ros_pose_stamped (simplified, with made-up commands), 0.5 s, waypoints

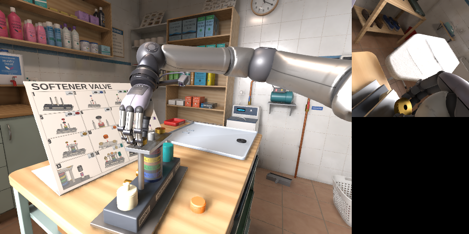R 465 -66 155, 1 0 -100, -33 94 0, 19, tips 12 23 104, 18 55 106, 4 54 105, -10 47 102. Base. Camera 229 191 271, 50 -84 -19, -86 -52 3
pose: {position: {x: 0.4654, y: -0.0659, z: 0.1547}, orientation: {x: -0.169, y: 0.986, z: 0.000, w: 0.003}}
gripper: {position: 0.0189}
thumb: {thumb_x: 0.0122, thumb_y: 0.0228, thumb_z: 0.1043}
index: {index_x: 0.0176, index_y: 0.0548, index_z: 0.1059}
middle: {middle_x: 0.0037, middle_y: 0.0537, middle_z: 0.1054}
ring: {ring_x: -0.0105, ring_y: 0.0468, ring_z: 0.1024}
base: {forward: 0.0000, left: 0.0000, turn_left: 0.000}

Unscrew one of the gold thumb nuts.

pose: {position: {x: 0.4648, y: -0.0664, z: 0.1539}, orientation: {x: -0.383, y: 0.924, z: 0.001, w: -0.001}}
gripper: {position: 0.0251}
thumb: {thumb_x: 0.0121, thumb_y: 0.0190, thumb_z: 0.1045}
index: {index_x: 0.0173, index_y: 0.0590, index_z: 0.1059}
middle: {middle_x: 0.0036, middle_y: 0.0574, middle_z: 0.1054}
ring: {ring_x: -0.0105, ring_y: 0.0509, ring_z: 0.1024}
base: {forward: -0.0001, left: -0.0002, turn_left: 0.000}
